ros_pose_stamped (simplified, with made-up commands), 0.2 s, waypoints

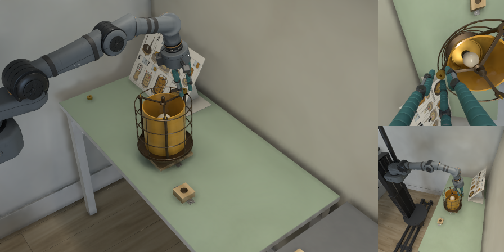R 796 5 278, 20 0 -98, -84 -52 -17, 33. Base. Camera -99 -1232 1333, 46 62 -63, 80 -60 -1
pose: {position: {x: 0.7956, y: 0.0046, z: 0.2781}, orientation: {x: -0.866, y: 0.490, z: -0.088, w: 0.051}}
gripper: {position: 0.0331}
base: {forward: 0.0000, left: 0.0000, turn_left: 0.000}

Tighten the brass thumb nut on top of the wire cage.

pose: {position: {x: 0.7957, y: 0.0048, z: 0.2771}, orientation: {x: -0.928, y: 0.357, z: -0.096, w: 0.037}}
gripper: {position: 0.0221}
base: {forward: 0.0000, left: -0.0002, turn_left: 0.000}
